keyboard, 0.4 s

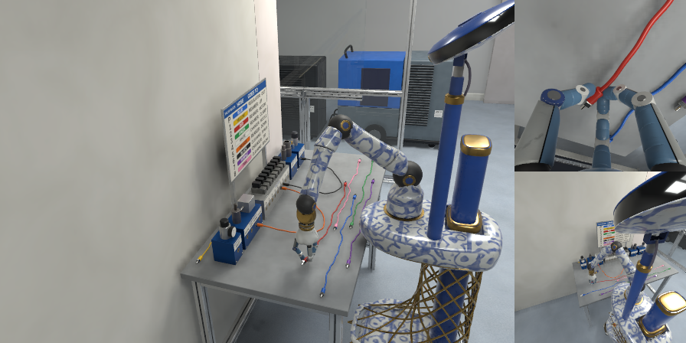R 126 1069 1326, 0 100 0, 93 0 -38, 8, tips 0 -16 146, 8 8 145, -4 7 142. Base. Camera 1928, -3 45 89, 100 7 0

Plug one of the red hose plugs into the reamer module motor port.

> a27 r43 w17 e16 z17 thumb 0 7 -8 index -8 -4 -11 middle 8 -4 -11
